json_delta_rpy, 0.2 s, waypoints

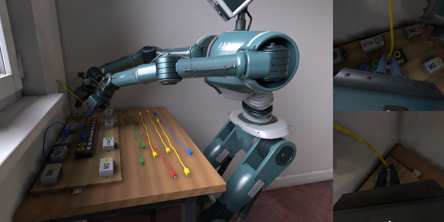R 704 -355 836, 49 -39 -78, -62 -79 0, 11. L 636 -180 837, 55 -37 -75, -56 -83 -1, 11. Base. Camera 511 822 1155, -22 -93 -30, -97 23 0

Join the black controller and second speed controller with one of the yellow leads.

{"right": {"position": {"x": -0.1, "y": -0.5, "z": -3.6}, "grip": 0.00}, "left": {"position": {"x": -0.4, "y": -0.4, "z": -5.4}, "rotation": {"roll": -0.4, "pitch": -0.6, "yaw": 0.0}, "grip": 0.00}}
